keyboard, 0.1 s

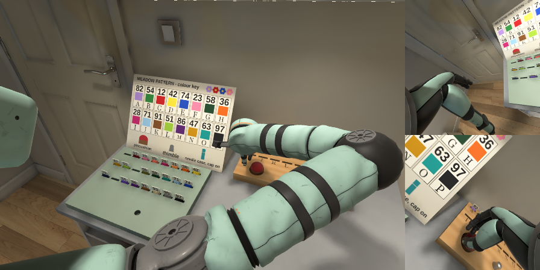R 112 552 606, -2 100 5, 43 -4 90, 15, tips 13 26 104, 20 53 106, 5 53 105. L -454 295 442, -1 100 0, 36 0 -93, 81, tips 13 10 103, 18 -89 104, 3 -90 105. Base. Camera 639, -3 59 81, 100 5 0

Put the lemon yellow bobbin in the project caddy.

R> a23 s2 x1
